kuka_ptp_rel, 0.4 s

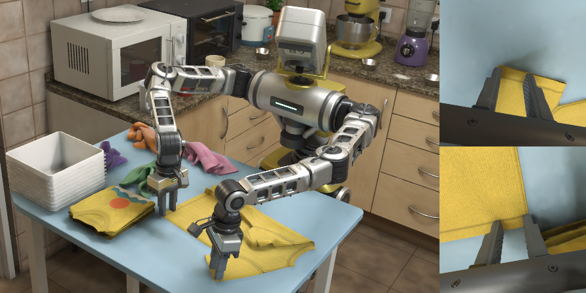R joints 103 23 -115 80 -74 73 -32, 512 -117 15, 0 0 -100, 99 -11 0, 27. L joints 89 14 -94 41 -86 80 -7, 628 150 18, 9 -6 -99, -56 -83 0, 30. Torso joints 394. Base. Camera 1507 774 906, -72 -52 -46, -61 79 6

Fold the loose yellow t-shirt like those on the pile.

R: PTP_REL {A1 -0.47, A2 -0.16, A3 -0.11, A4 -0.34, A5 -0.19, A6 -0.30, A7 -0.13}
L: PTP_REL {A1 -0.34, A2 -0.38, A3 -0.04, A4 -0.72, A5 -0.03, A6 -0.24, A7 -0.34}
